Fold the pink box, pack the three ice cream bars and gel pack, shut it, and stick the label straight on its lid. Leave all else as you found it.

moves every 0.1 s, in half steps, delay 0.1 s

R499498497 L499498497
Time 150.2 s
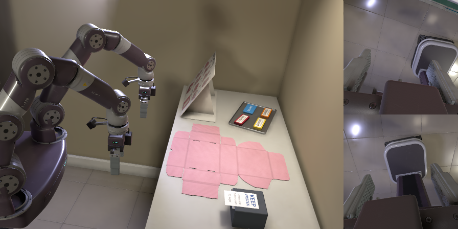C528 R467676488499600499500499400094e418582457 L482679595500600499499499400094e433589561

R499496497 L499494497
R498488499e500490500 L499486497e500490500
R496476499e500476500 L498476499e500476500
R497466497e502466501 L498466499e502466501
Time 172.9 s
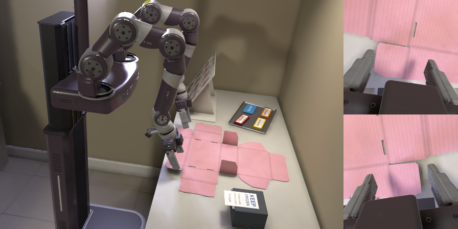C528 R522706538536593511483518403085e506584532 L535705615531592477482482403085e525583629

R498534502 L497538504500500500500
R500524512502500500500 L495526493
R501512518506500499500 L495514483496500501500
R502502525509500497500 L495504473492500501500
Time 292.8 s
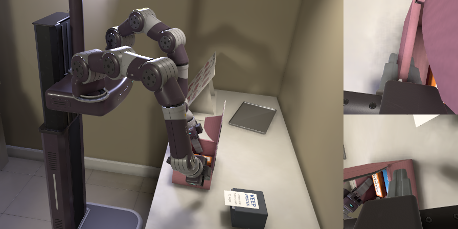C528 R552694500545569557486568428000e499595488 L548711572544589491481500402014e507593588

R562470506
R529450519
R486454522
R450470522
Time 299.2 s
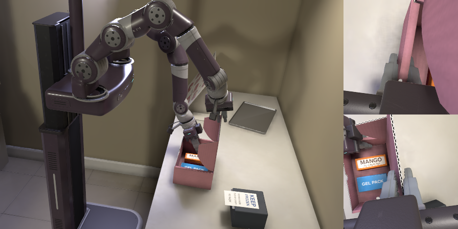C528 R559652538532585542595472484014e495554523 L548711572544589491481500402013e507594588

R483506503490500448500
R486508502490502448500e477510504
R489512502489502445500
R496514499489500445500
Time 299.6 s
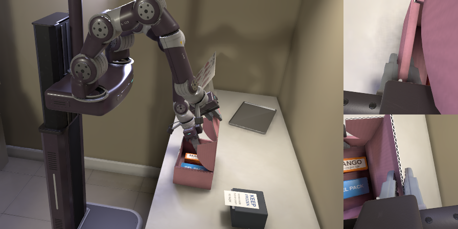C528 R555653539563569536577437486015e487552524 L548711572544589491481500402013e507594588

R496514499489500445500
R498514500489502443500
R502514498491502444500
R506514499491500444500
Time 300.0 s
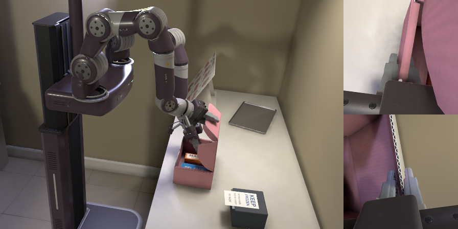C528 R554656539585542531546412493014e488563524 L548711572544589491481500402013e507594588

R506514499491500444500
R508516499493500444500
R508516501493500444500
R506514501492500448500
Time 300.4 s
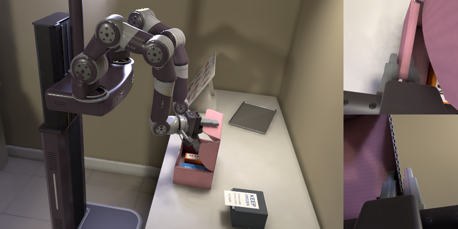C528 R556660538595507530508400499014e495584522 L548711572544589491481500402013e507594588

R502508502497500469500
R500502502
R500498502501498496500
Re487508504
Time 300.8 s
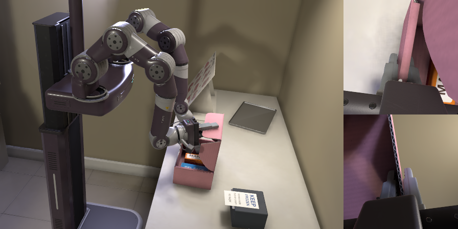C528 R556661538595491529490401502013e498598521 L548711572544589491481500402013e507594588

Re488504502
hold
hold
R500498502500500500500 L500498502500500500500
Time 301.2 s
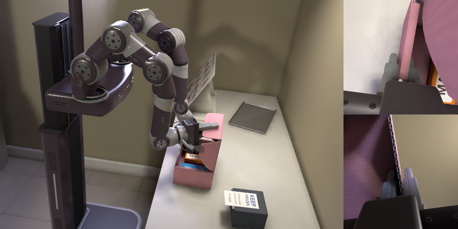C528 R556661538595490530489401502013e496599521 L548711572544589491481500402013e507594588

hold
hold
hold
hold
R508510499494500465500
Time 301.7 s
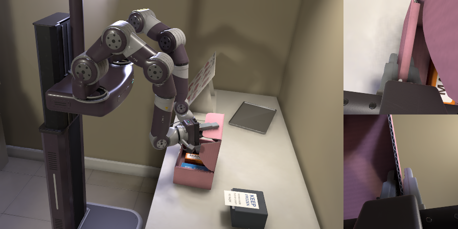C528 R556661538595490530489401502013e496599522 L548711572544589491481500402013e507594588

R512522500489500433500
R504520501492500450500 L500500500
R496506501498500486503
R485490504506500527500
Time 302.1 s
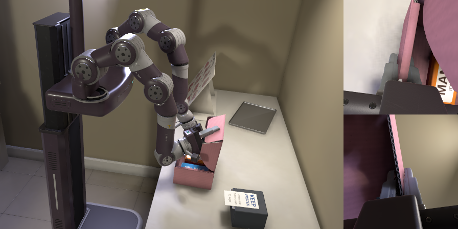C528 R559664538588463531459409507014e497618522 L548711572544589491481500402013e507593588

R477482504511500559504
R473476506513500571500
R470474507513498571507
R466468509513494569500
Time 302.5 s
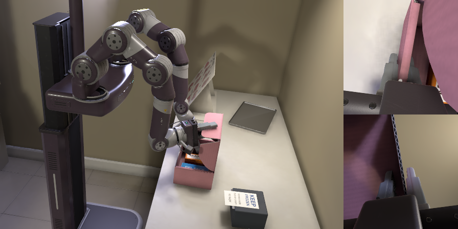C528 R554661539596500529500400500028e493588522 L548711572544589491482500402013e507594588

R460460510515488567512
R447444514520480564500
R441438513519476558500
R459460505510484536500e450426496
